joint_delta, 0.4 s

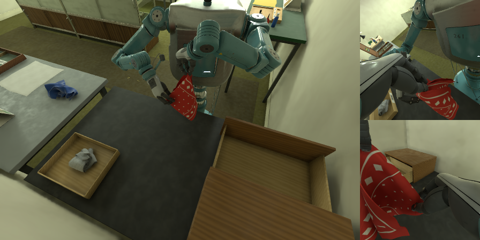R joints 42 45 -34 126 62 -67 56, 442 -93 227, -14 60 -79, 97 24 0, 1, tips 15 34 126, 20 51 126, 4 50 127. L joints 94 8 -60 78 114 -98 -36, 393 -30 362, -15 8 -99, 47 88 0, 0, tips 14 -35 126, 21 -46 124, 5 -50 126. Torso joints 322. Base. Camera 958 58 781, -59 -13 -80, -21 98 0

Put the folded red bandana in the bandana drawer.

R539493488479517482454499t502519494i499488495m501492496 L505503489497507507494500t502488497i499504499m500503498 T501 B500500500
